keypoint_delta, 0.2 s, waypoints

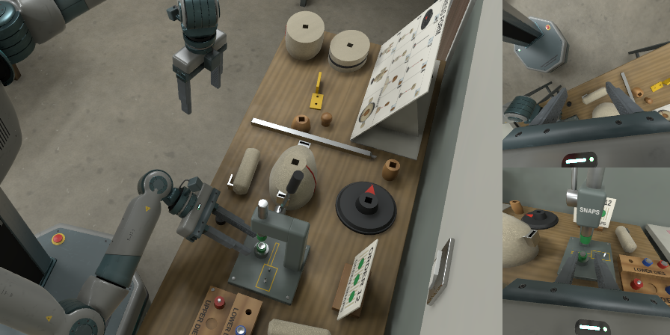R -3 1140 578, 82 49 -28, -33 0 -95, 40. L -116 943 866, -6 100 4, 61 1 79, 95. Camera 1990, 0 82 57, 100 0 0

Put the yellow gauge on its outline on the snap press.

R487469429483528529496527525 L547554534526498481472500565
